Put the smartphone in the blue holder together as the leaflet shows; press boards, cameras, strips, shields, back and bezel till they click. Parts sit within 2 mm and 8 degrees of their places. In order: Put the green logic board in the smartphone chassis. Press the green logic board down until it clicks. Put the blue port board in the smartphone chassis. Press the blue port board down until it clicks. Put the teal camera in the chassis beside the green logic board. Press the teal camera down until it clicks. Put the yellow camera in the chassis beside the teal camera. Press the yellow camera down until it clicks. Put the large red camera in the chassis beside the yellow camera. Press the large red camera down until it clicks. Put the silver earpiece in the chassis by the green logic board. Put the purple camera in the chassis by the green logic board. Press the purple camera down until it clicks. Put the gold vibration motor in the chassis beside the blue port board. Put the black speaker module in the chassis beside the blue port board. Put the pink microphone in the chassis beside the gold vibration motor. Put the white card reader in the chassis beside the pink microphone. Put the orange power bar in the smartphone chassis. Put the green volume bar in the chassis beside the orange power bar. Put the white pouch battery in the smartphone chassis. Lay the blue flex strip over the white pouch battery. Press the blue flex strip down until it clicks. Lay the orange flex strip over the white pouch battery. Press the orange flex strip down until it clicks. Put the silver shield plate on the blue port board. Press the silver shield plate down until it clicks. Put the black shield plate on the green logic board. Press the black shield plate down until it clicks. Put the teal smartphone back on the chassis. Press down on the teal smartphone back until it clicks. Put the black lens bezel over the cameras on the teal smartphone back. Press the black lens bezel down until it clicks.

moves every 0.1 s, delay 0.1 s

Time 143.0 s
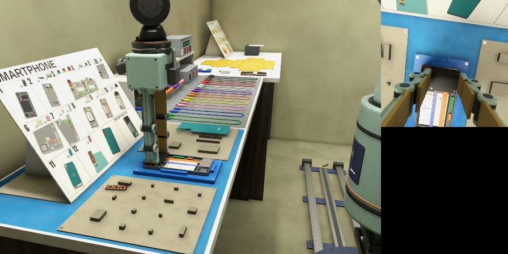C520 R481583441500600500526500596051e542397449

R500500500500500500503
hold
hold
R500499500
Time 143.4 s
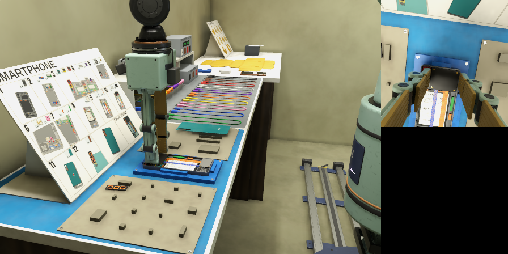C520 R481583441500600500526500596054e542397449

R500498500500500500460
R501498499500500500460
R502499499500500500460
R501500500500500500460
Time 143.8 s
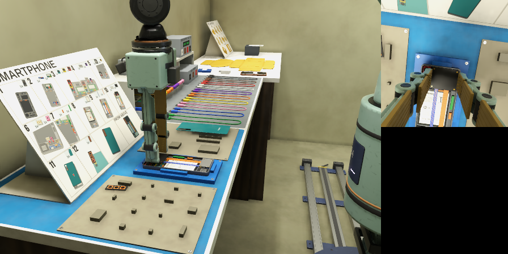C520 R482582440500600500526500596043e542397449

R500500500500500500464
R500503500
R500505500
R500506500
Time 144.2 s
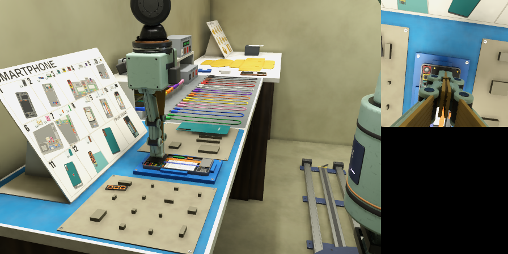C520 R482583440500600500526500596000e542397449

R500505500
R501505500
R501507500
R501508500
